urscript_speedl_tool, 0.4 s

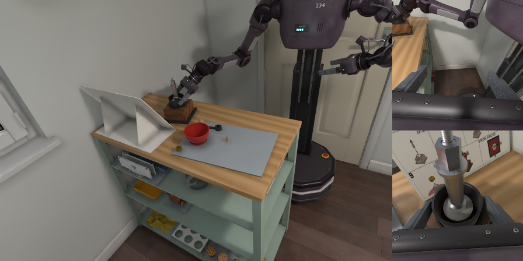R -190 588 1127, -75 57 -33, -40 -1 92, 93. L 514 486 1033, -66 36 66, 71 0 70, 110. Base. Camera 1574, -9 58 81, 99 15 0

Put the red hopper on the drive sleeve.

speedl(in_tool([-0.008, -0.002, -0.092, 0.00, 0.00, 0.00]), a=5) # right
rq_move(39) # right
speedl(in_tool([0.000, -0.001, 0.001, 0.00, 0.00, 0.00]), a=5) # left
rq_move(0) # left
set_base([0.000, 0.000, 0.000])
